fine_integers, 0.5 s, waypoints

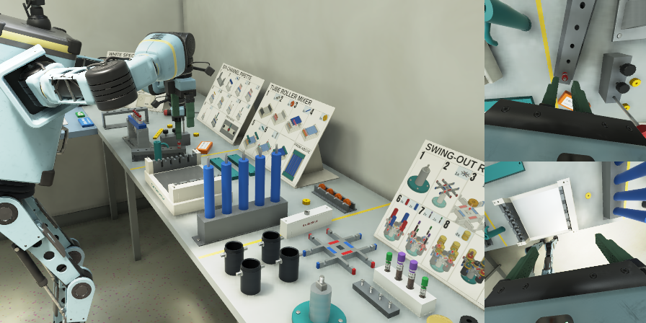R 395 -366 1093, 0 0 -100, 0 -100 0, 110. L 523 52 891, 0 1 -100, 30 95 0, 25. Base. Camera -63 -1651 1508, 42 82 -38, 89 -45 0
39533,-36565,109318,-31403,4,26,11000,52289,5210,89075,-4772,-30999,-87,2546,0,0,0

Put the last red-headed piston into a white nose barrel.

39562,-36566,109282,-31404,4,32,11000,52300,5181,85129,-4625,-31020,-155,2546,6,-4,-3
